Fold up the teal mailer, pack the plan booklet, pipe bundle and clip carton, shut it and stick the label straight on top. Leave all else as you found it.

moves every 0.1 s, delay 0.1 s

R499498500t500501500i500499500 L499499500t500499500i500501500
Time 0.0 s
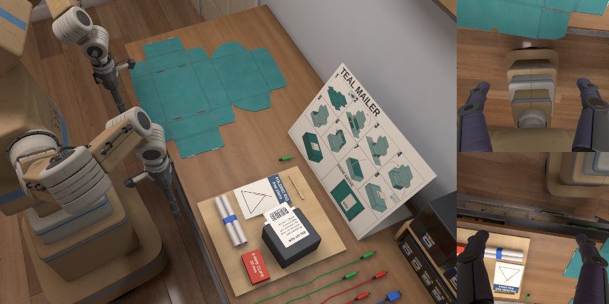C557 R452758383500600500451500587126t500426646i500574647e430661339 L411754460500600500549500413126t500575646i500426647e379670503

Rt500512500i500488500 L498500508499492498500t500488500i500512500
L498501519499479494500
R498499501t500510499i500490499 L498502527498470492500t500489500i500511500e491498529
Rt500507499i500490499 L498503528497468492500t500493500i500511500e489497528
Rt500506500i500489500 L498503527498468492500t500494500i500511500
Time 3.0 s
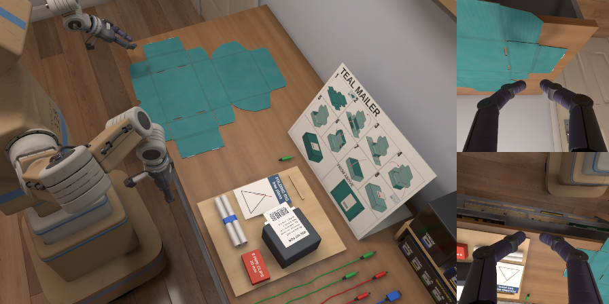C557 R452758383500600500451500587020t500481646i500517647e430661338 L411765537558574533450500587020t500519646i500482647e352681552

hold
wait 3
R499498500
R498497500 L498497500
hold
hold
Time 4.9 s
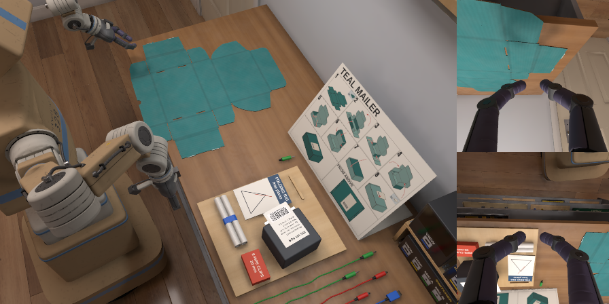C557 R460756378509599510464494593020t500481646i500518647e425666328 L411764537558574533450500587020t500519646i500482647e352681552

R519507486512514493500e490530471
R518511489512514494500e493536472
R516515494512513495500e498541476
R515519501512511496500e503546481
R514522510512509497500e508549486
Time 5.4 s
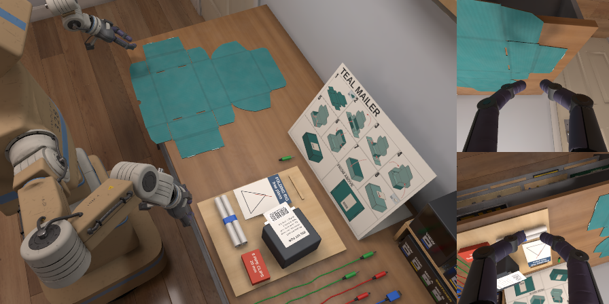C557 R470762373523593528487475596020t500481646i500518647e420684312 L411765536558574533450500587020t500519646i500482647e351681552

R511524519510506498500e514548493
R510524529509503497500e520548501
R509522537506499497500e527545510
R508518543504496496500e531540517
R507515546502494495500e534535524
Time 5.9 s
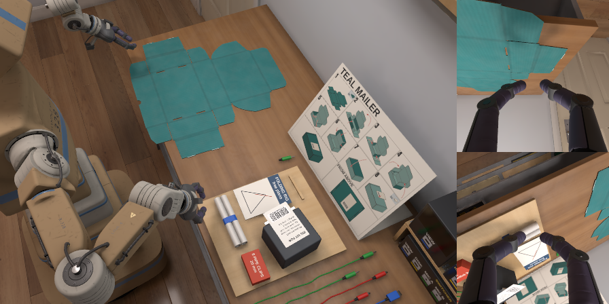C557 R477774384529586542493458591020t500481646i500518647e428708310 L411764536558574533450500587020t500519646i500482647e351681552

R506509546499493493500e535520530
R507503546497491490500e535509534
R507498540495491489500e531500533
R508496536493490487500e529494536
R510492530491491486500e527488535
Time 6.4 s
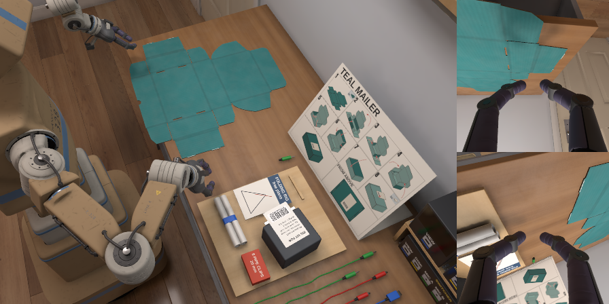C557 R482779408534583544475462589020t500481646i500518647e445717325 L411765537558574533450500587020t500519646i500482647e352681552

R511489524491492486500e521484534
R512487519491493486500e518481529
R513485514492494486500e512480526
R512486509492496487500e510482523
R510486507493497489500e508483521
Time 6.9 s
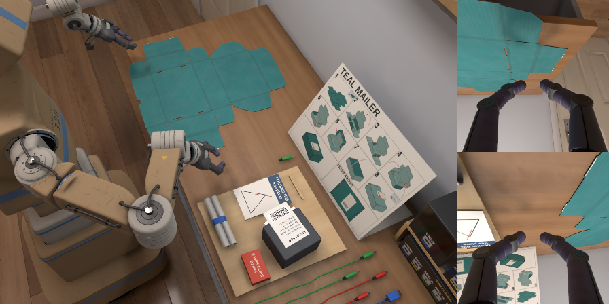C557 R488775420547580538456483588020t500481646i500518647e456709341 L411765537558574533450500587020t500519646i500482647e352681552

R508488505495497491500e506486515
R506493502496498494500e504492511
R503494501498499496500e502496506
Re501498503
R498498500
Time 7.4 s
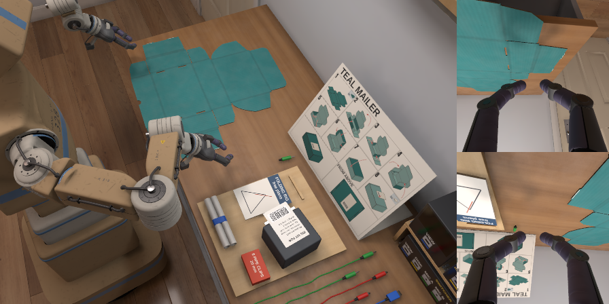C557 R494770422558574533450500587020t500481646i500518647e458703347 L411765537558574533450500587020t500519646i500482647e352681552

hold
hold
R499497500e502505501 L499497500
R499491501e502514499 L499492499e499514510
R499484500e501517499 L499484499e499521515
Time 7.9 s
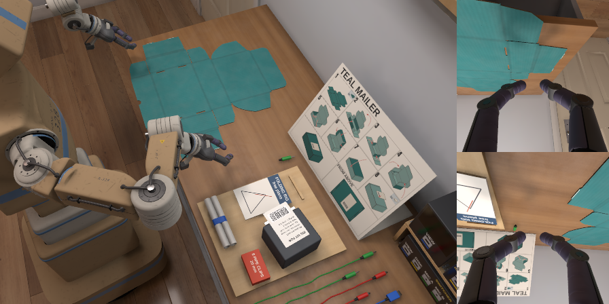C557 R494769422558574533450500587020t500481646i500518647e458703347 L411764537558574533450500587020t500519646i500482647e351681552

R499480500e500514500 L498480501e499511512
R499482499e499513502 L498482500e499498505
R499489499e499516504 L499489499e500496501
Re500515504
hold
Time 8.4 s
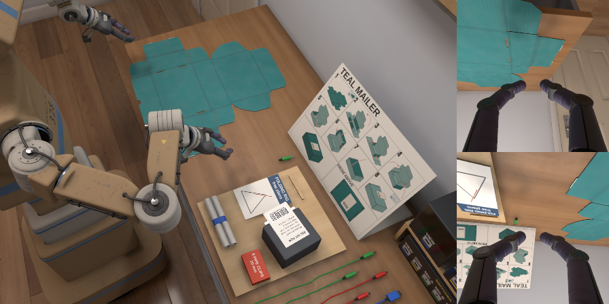C557 R494762422558574533450500587020t500481646i500518647e457710347 L411757537558574533450500587020t500519646i500482647e351684556

L499499500
hold
hold
B500505502
B501518506
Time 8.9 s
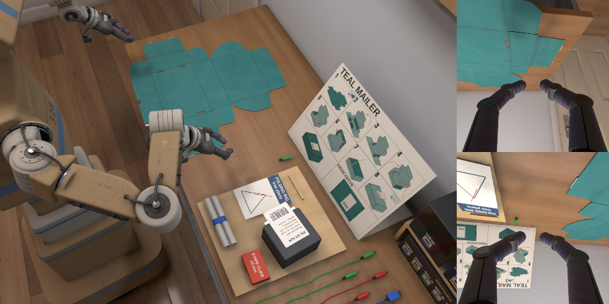C557 R494762423558574533450500587020t500481646i500518647e457712348 L411757537558574533450500587020t500519646i500482647e351684556

B502533511
B503541514
B503539514
B502529510
hold
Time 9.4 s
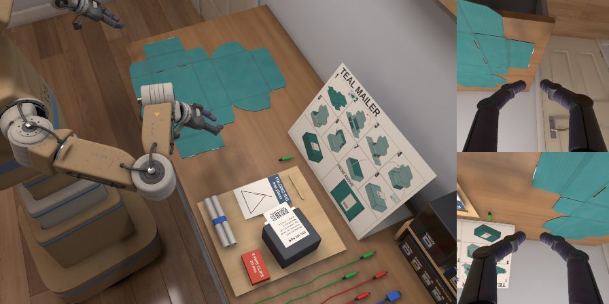C557 R486761445557574535447501585020t500481646i500518647e454712367 L398757556557574535447501585020t500519646i500482647e338684570

hold
hold
hold
R497498503500500500500
R498498501
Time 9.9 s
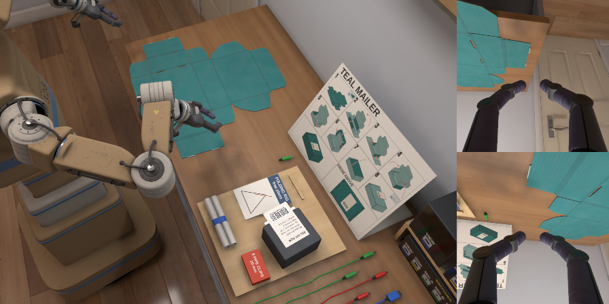C557 R485762446557574536446500584020t500481646i500518647e452712370 L397757556556574536446500584020t500519646i500482647e336684573

hold
hold
hold
hold
R502513508500504500500e503502513 L517508502500502500500e503507501
